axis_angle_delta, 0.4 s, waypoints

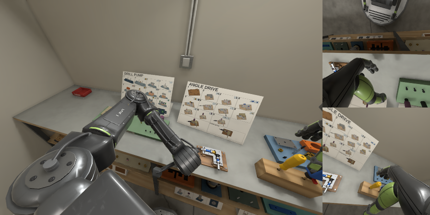R 457 -193 314, 0 0 -100, 100 0 0, 96, tips 15 -12 123, 21 106 124, 4 106 125, -13 107 122, -28 104 102. L 355 155 91, 61 66 -44, 8 50 86, 65, tips 15 -7 125, 23 -86 126, 6 -88 125, -10 -40 66, -22 -39 60. Base. Head 36 40. Camera 93 48 597, 62 45 -64, 58 -81 0

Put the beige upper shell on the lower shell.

right position: 0.0 0.0 0.0; thumb: 0.0 0.0 0.0
left position: 3.0 7.0 1.7; rotation: -0.25 -0.28 0.93 34.1; gripper: 6.4; thumb: 0.0 0.0 0.0; index: 0.0 0.1 0.0; middle: 0.0 0.3 0.0; ring: 0.0 -0.1 0.0; little: 0.1 0.0 0.0
base: 0.0 0.0 0.0
head: 0.1 0.0
